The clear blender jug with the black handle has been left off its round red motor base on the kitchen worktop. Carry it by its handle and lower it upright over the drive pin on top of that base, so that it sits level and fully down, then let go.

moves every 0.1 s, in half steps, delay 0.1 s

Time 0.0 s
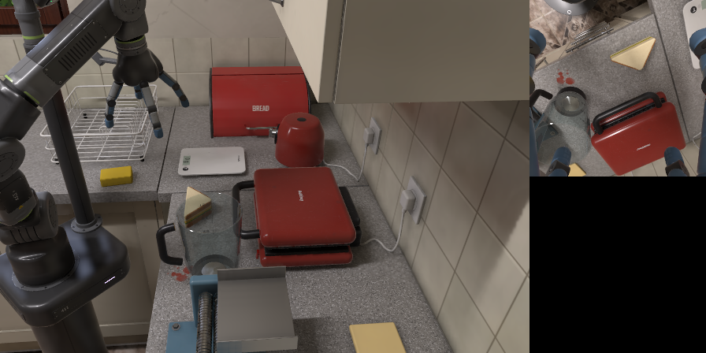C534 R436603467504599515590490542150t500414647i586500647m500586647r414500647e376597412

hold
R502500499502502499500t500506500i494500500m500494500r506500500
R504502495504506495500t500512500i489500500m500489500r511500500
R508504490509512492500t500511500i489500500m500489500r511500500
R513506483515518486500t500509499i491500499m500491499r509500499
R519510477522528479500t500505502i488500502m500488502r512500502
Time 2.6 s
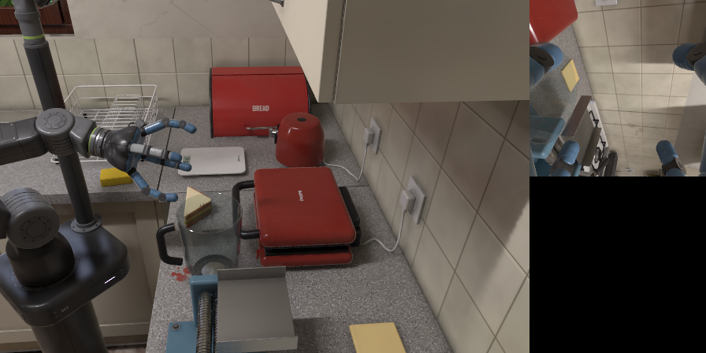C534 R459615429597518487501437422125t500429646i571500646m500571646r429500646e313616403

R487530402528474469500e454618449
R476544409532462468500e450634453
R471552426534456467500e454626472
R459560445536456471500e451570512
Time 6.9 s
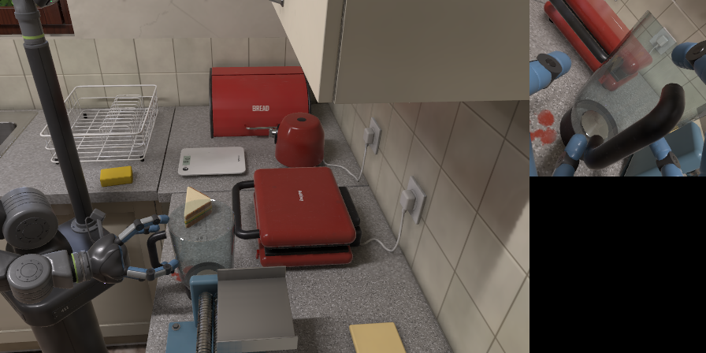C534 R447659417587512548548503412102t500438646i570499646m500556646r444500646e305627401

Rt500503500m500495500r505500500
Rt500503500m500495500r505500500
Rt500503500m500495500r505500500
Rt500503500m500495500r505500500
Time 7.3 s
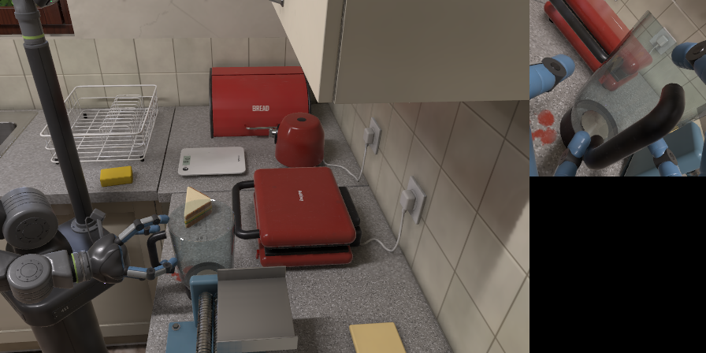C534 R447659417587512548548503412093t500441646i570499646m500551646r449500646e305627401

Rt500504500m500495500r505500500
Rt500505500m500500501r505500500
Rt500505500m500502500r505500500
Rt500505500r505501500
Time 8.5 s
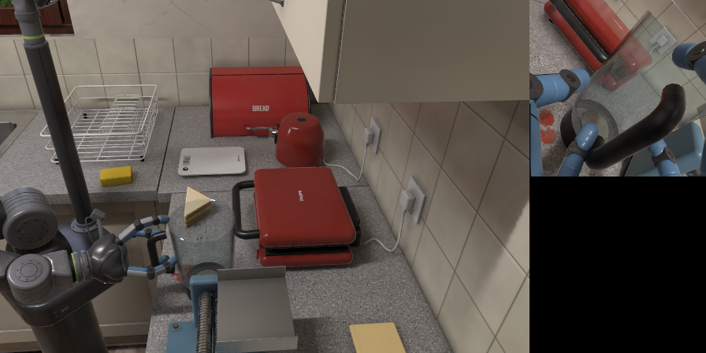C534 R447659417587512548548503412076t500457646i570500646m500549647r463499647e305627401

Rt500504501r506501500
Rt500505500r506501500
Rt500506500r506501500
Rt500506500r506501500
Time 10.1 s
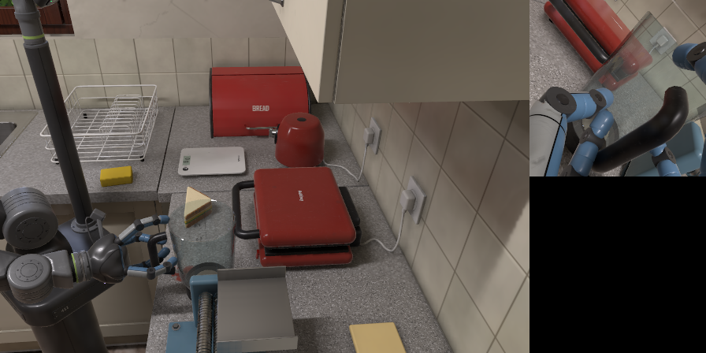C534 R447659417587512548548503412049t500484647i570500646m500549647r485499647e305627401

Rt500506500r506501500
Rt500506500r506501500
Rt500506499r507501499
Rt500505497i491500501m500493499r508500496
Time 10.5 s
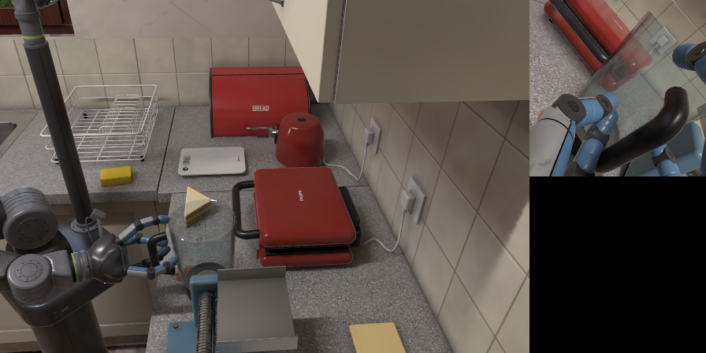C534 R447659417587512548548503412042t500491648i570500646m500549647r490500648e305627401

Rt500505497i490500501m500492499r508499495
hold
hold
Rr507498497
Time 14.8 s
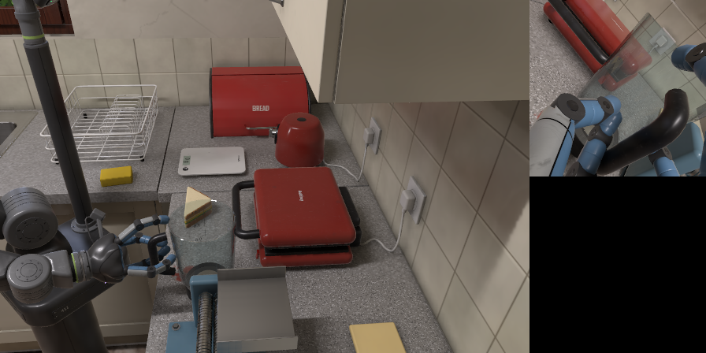C534 R447659417587512548548503412033t500493645i569500646m500541646r492502647e305627401

R465502486t500456506i498500501m500520502r456500505
R464500484t500440501i505500500m500528501r443500502
R474498488t500455498m500523500r447499497
Rt500473495r468499495
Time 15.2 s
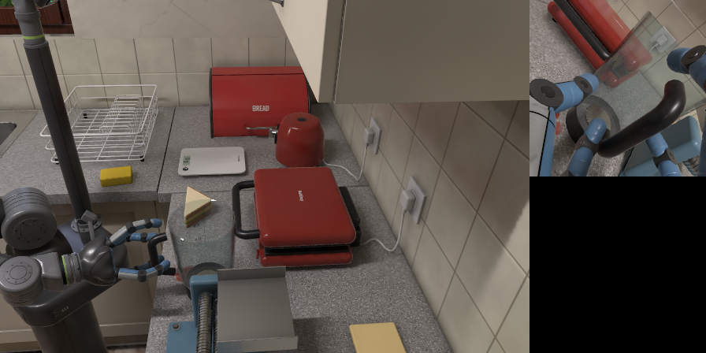C534 R442659415587512548548503412087t500454651i567500647m500558648r459503652e302626406

R496500498t500490498r485499496
Rt500496499r495499498
R501500494r499499499
R505500490
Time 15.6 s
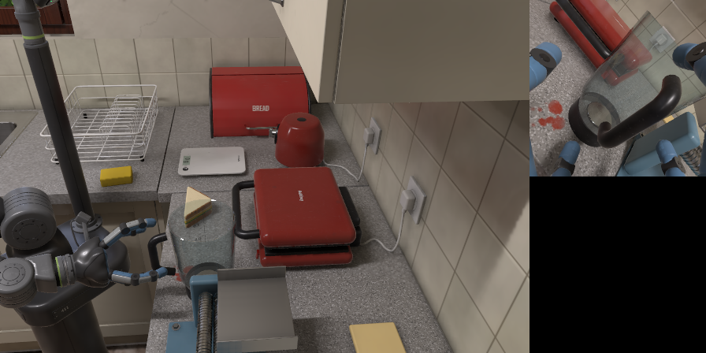C534 R440659414587512548548503412126t500428647i571500647m500570647r428502647e301626407

R509500480500502500500
R511500477t500501500r501499500
R511500477498504501500
R508500483
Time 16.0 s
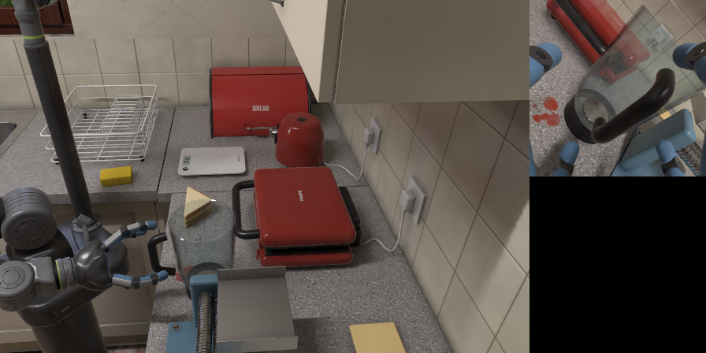C534 R441659411587512547547503412126t500428647i571500647m500570647r428501647e302626406

R505500490
hold
hold
hold
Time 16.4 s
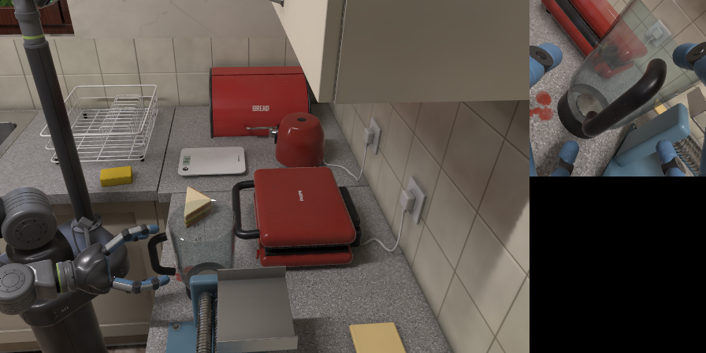C534 R443659409588513546546503411126t500429647i571500647m500570647r429500647e303625405

R506500501
R510500501t500503500i497500500m500498500r503500500
Rt500505500i495500500m500496500r505500500
R506500501r505500500
Rt500503500i495500500m500496500r505500500
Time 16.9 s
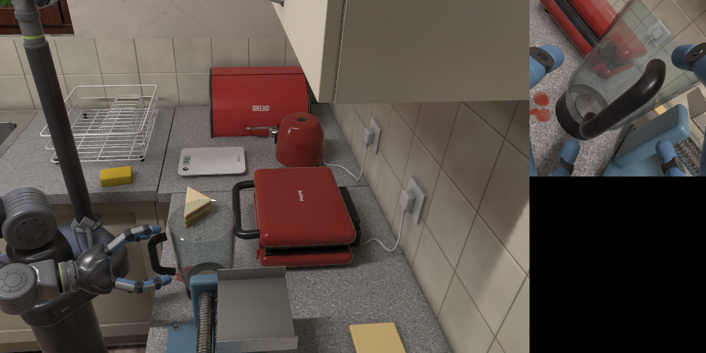C534 R444659409588513546546503411122t500431647i569500647m500569647r431500647e304625404

Rt500502500i495500500m500496500r505500500
Rt500502500i495500500m500496500r505500500
Rt500503500i495500500m500496500r505500500
Rt500503500i495500500m500496500r505500500
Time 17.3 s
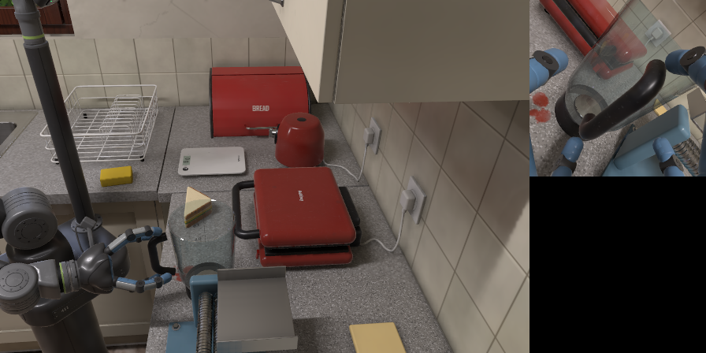C534 R444659409588513546546503411114t500435647i563500647m500564647r437500647e304625404

Rt500503500i495500500m500496500r505500500
Rt500503500i495500500m500496500r505500500
Rt500504500i499500500m500496500r501500500
Rt500504500m500496500r499500500
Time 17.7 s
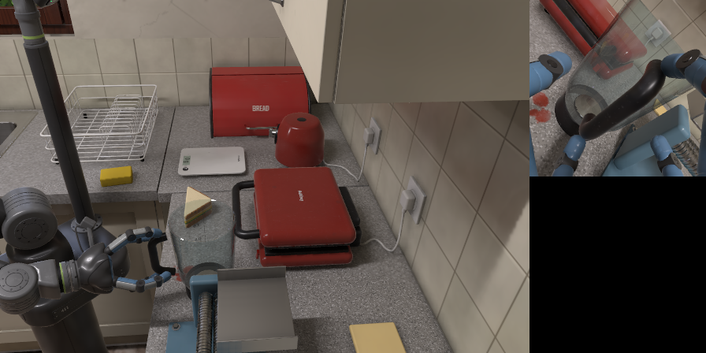C534 R444659409588513546546503411106t500438647i559500646m500560647r441500647e304625404

Rt500504500m500495500r499500500
Rt500503500m500495500
Rt500503500m500495500r501500500
Rt500504500m500495500
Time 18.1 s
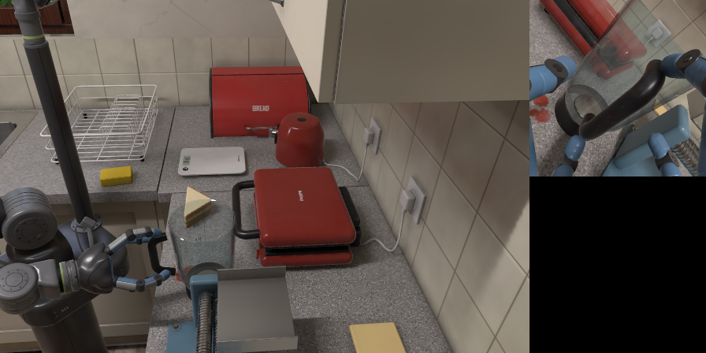C534 R444659409588513546546503411096t500443647i559500646m500555647r440500646e304625404

Rt500505500m500495500
Rt500505500m500495500
Rt500505500m500495500
Rt500505500m500495500
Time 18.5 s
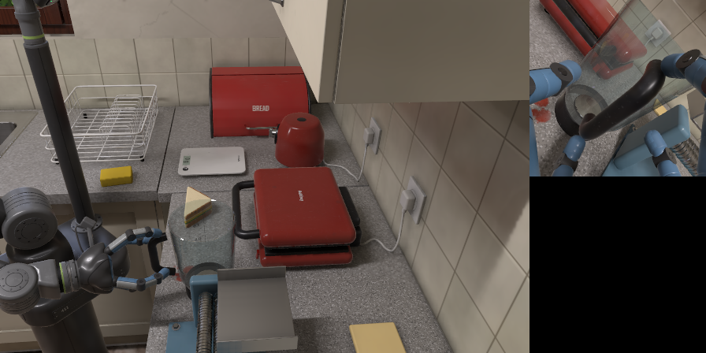C534 R444659409588513546546503411085t500448647i559500646m500550647r440500646e304625404

Rt500505500m500495500
Rt500505500m500495500
Rt500505500m500495500
Rt500505500m500494500
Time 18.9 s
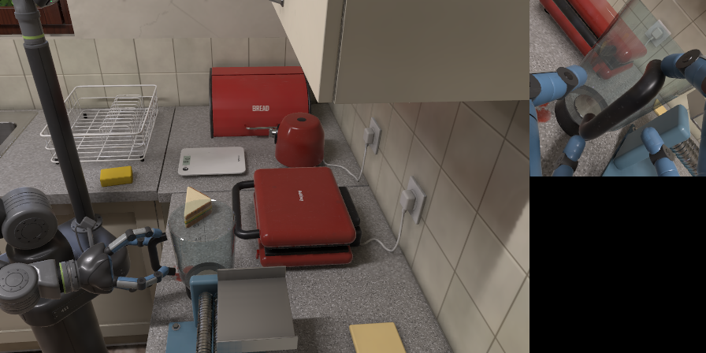C534 R444659409588513546546503411074t500454647i559500646m500544647r440500646e304625404

Rt500505500m500494500
Rt500505500m500494500
Rt500505500m500494500
Rt500505500m500494500
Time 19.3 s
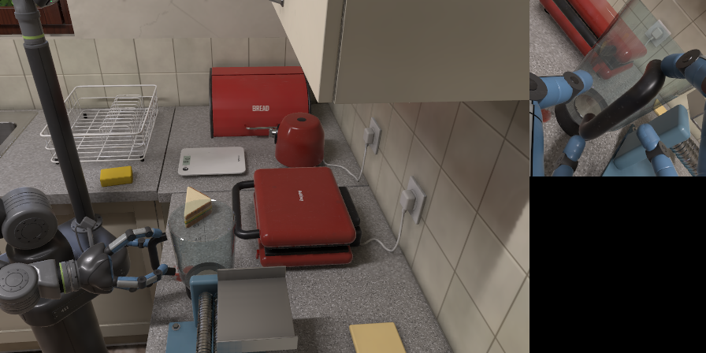C534 R444659409588513546546503411061t500460647i559500646m500538647r440500646e304625404

Rt500505500m500494500
Rt500505500m500494500
Rt500505500m500494500
Rt500505500m500494500
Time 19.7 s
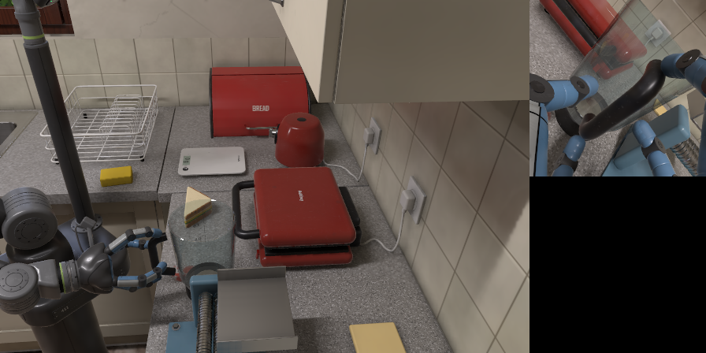C534 R444659409588513546546503411048t500466647i559500646m500531647r440500646e304625404

Rt500505500m500494500
Rt500505500m500494500
Rt500505500m500494499
Rt500505500m500494499
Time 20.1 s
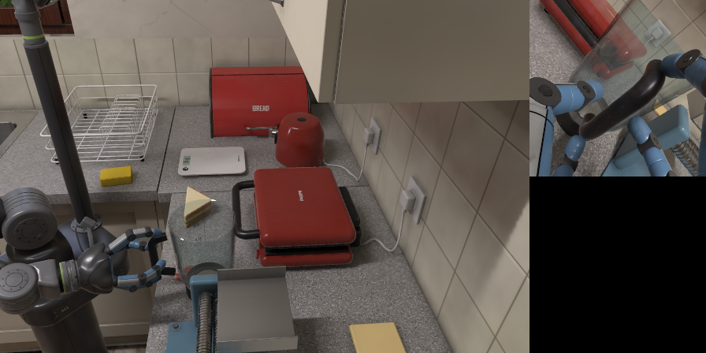C534 R444659409588513546546503411035t500473647i559500646m500524647r440500646e304625404

Rt500505500m500494500
Rt500505500
Rt500505500m500495500
Rt500505500m500494500
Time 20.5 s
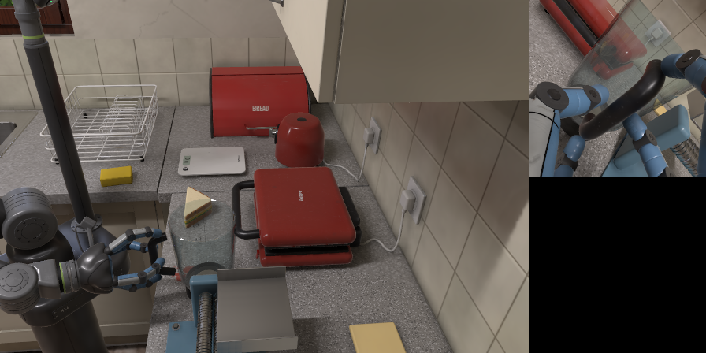C534 R444659409588513546546503411023t500479647i559500646m500518647r440500646e304625404

Rt500505500m500494500
Rt500505500m500495500
Rt500500499m500494500
Rt500499499m500494499
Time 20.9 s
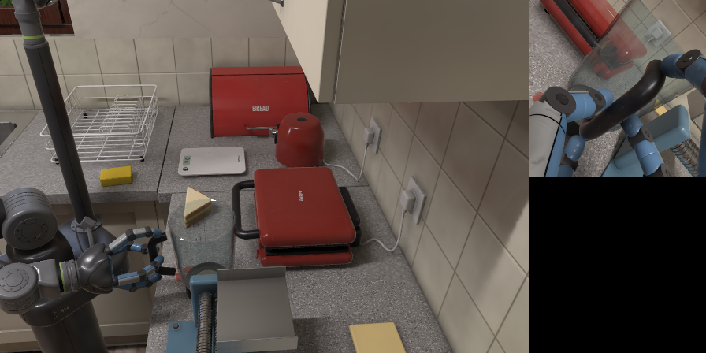C534 R444659409588513546546503411012t500483647i559500646m500512647r440500646e304625404

Rt500508496i489500500m500490494r511500500
Rt500516493i478500498m500482488r522500498
Rt500521489i469500495m500476482r531500495
Rt500519490
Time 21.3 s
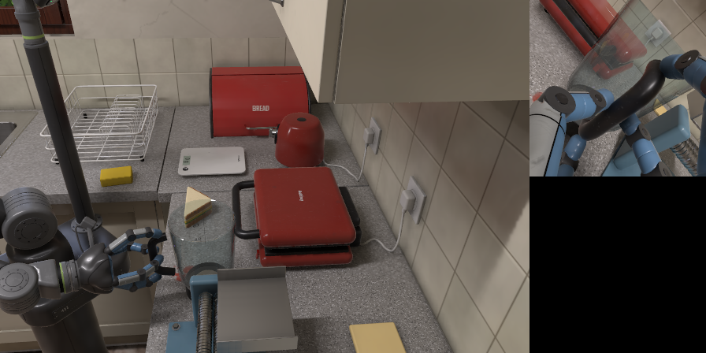C534 R444659409588513546546503411009t500485646i558500646m500509647r442500646e304625404

Rt500517490m500475483r529498496
hold
Ri470498496
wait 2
R500496500
R500488500
R500476500
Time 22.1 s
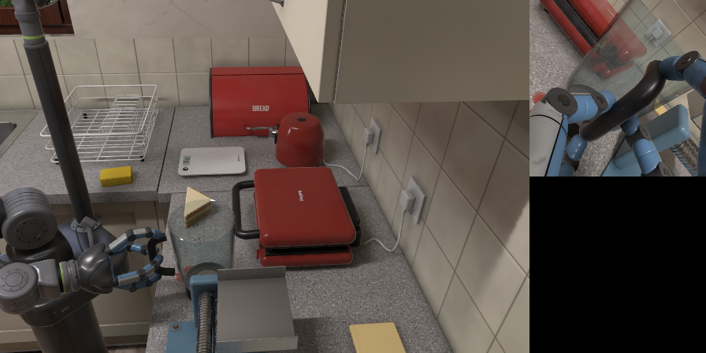C534 R444659409588513546546503411007t500486646i557501646m500509646r442501646e304625404

R500464500
R500458500t500517491i472497495
R500454500
R499460498
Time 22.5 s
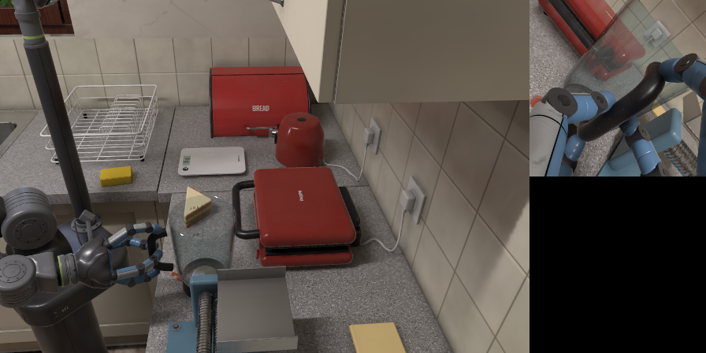C534 R444655409588515546546503411007t500486646i556502647m499509647r441499646e305622407

R499470498501500494500i473495495r530501496
hold
hold
hold
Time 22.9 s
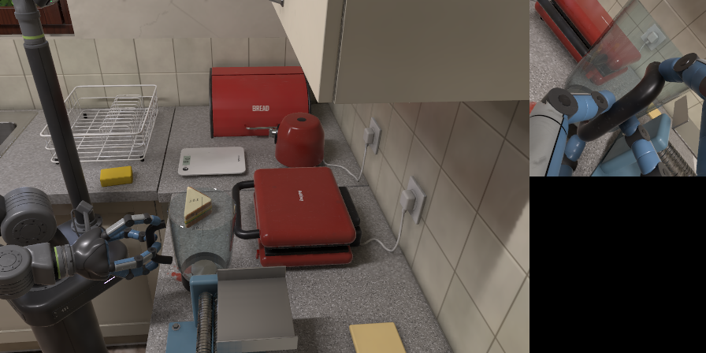C534 R444649409588515546546502411007t500486646i556501647m499509646r441500646e305620409

hold
R498490504503500493500
R497482511503502493500
R496468524503504493500i473494495m502476483r530501496
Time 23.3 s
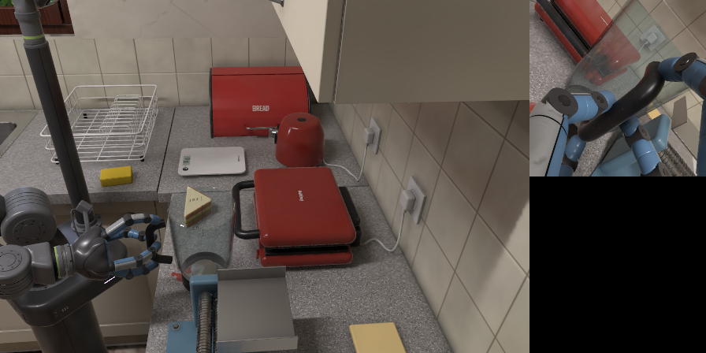C534 R444649409588514546546502411007t500486646i556501647m499509646r441500646e304620409

R496456535501506494500
R497438552501508494500
R498426565501510494500
R501414574501510494500
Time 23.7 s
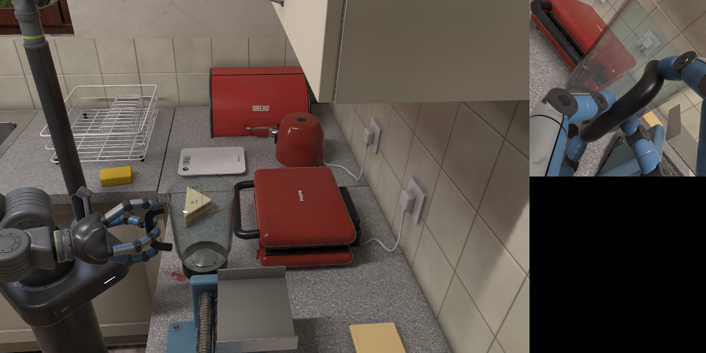C534 R444643415589514543543502410007t500486646i556499647m500509646r441501646e302619414

R507408580501510494500t499516491i472497495m501476483r530498497
R512406584501510494500
R516408587503508493500
R521412586503506493500
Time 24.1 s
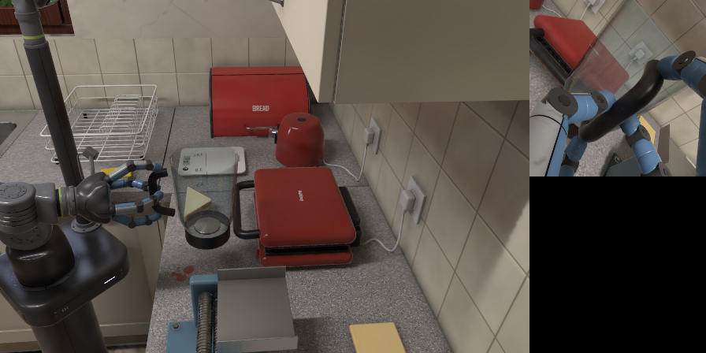C534 R445628428592514537537502407007t500486646i556499647m500509646r441501646e298616426

R528414586
R535418587
R541420590501498494500
R547426591501494494500t499516491i472497495r530498496
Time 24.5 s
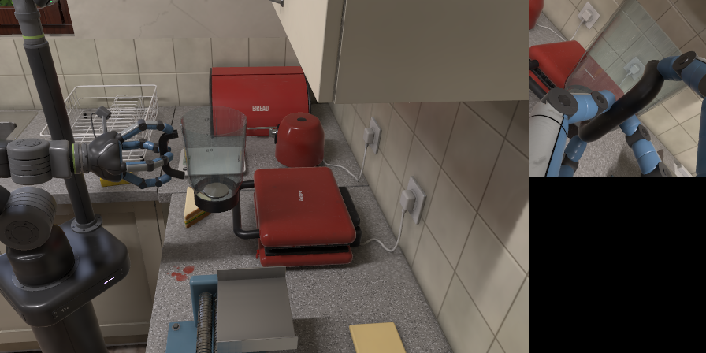C534 R450614443593514535535503406007t500486646i556500647m499509646r441501646e301610432

R551430590501490494500
R558436589500486493500
R560440590501484494500
R565446589501482494500
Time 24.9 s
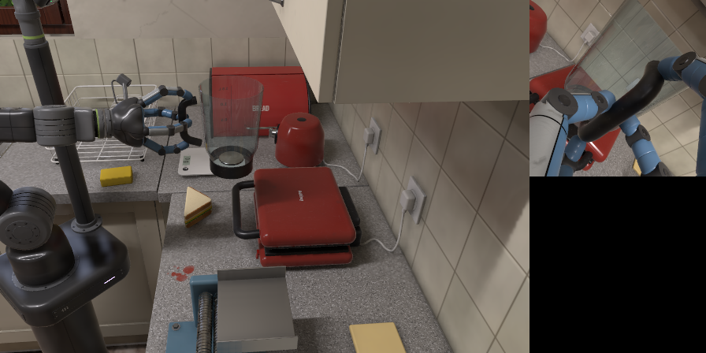C534 R459602459591514539539503408007t500486646i556500647m499509646r441500646e310602434

R569452589501480494500
R575464587501478494500
R579476590501476494500
R583490588501476494500
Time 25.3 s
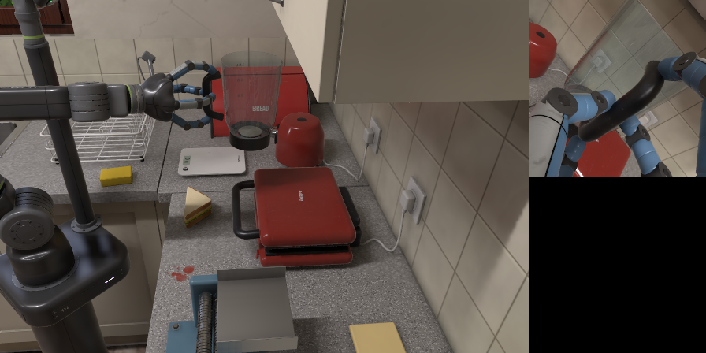C534 R471595474586514549549503413007t500486646i556500647m499509646r441500646e326593432

R583504588503476493500
R582518583503478493500
R581530581503480493500
R581538574501480494500
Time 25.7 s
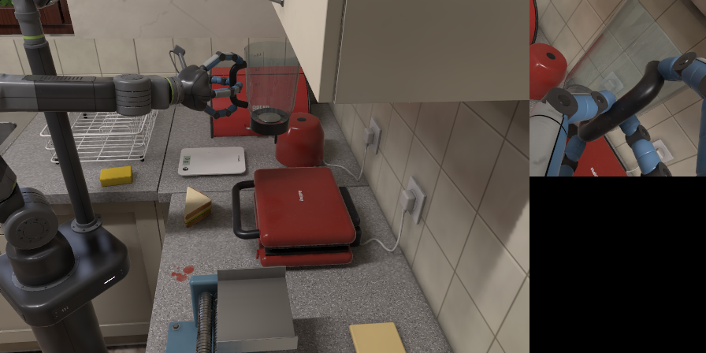C534 R485596490578514561561503421007t500486646i556500647m499509646r441500646e346587435

R578544569501480494500
R573546561502480496500
R563546553504482495500
R550540539504484495500
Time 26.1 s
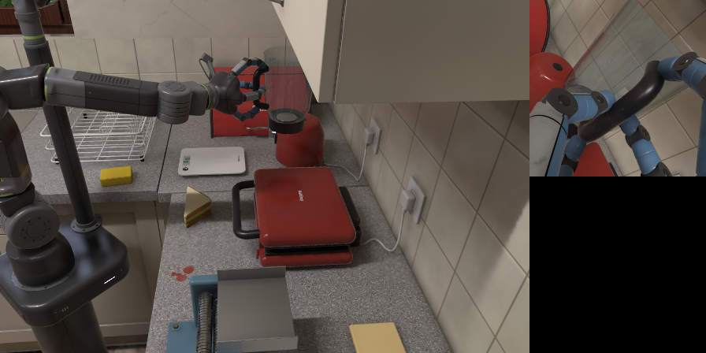C534 R499604503570514570570502429007t500486646i556500647m499509646r441500646e364585449

R538534531504486495500t499516491i472495494m501476483
R525522522502488496500t499516491
R517514516502492496500t499516491
R509506506t499516491
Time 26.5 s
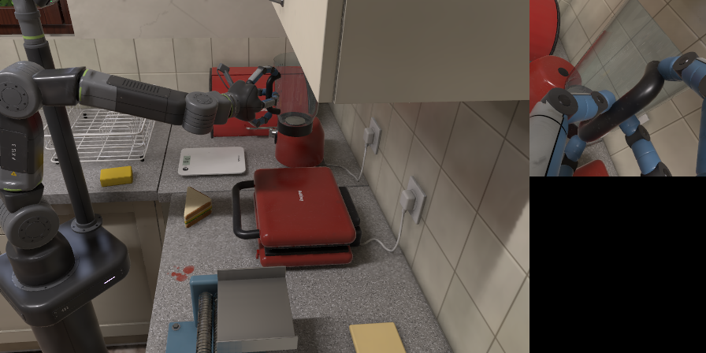C534 R506610509564513576576502435007t500486646i556500647m499509646r441500646e376587458

R502500503505498497500t499516492
Rt499516492i473496495
Rt499516492
Rt499516491
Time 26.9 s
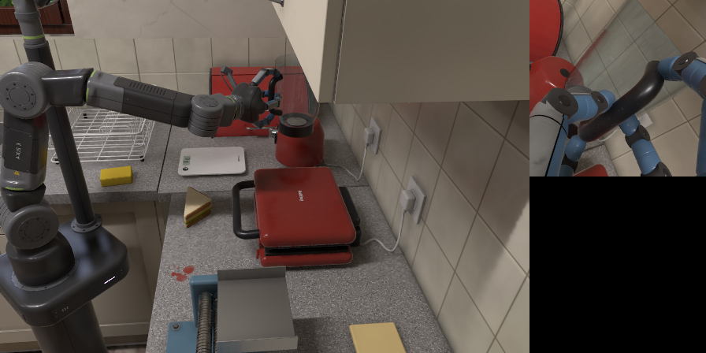C534 R507611510562513577578502437007t500486647i556500647m499509646r441500646e378588459

Rt499516491
R501496506t498516491
R502496515t498516491m501476484
R507498534t498516491
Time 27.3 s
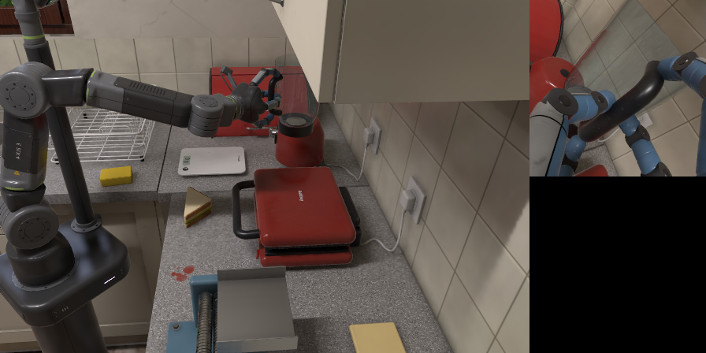C534 R507612510562513577578502437007t500486646i556500647m499509646r441500646e378588459

R510498550t498516491
R515498570505500497500t498516491m501477484
R518498583t498516491i473495495
R518500590t498516491
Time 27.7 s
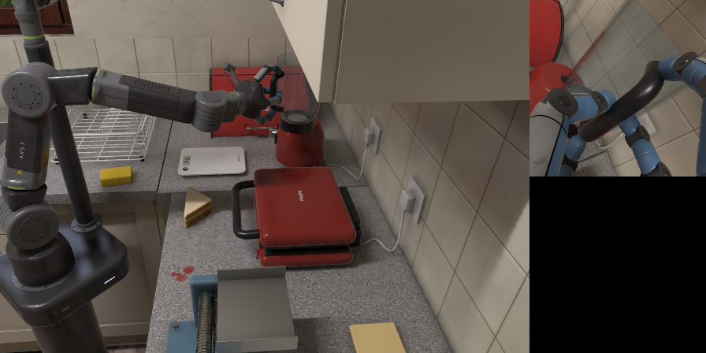C534 R509612518562513577578502437007t500486646i556500647m499509646r441500646e380589462

R518502590504500495500t498516491e525516544
R517504588t498516491
R517510581504500495500t498516491
R513514567t498516491
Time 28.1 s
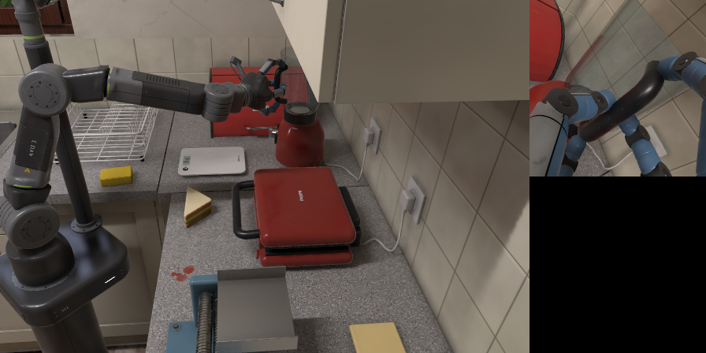C534 R512613534562512577578502437007t500486646i556500647m499509646r441500646e384592469

R509522553505500497500t498516491
R506526536t498516491
R505530520505500497500t498516491
R504526510t498516491
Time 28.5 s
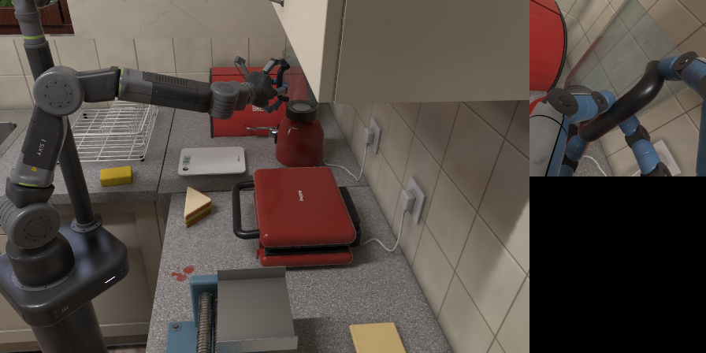C534 R514617544562512577578503437007t500486646i556500647m499509646r441500646e388594474

R502524503t498516491
R500516500t498516491
R500508500t498516491
Rt498516491
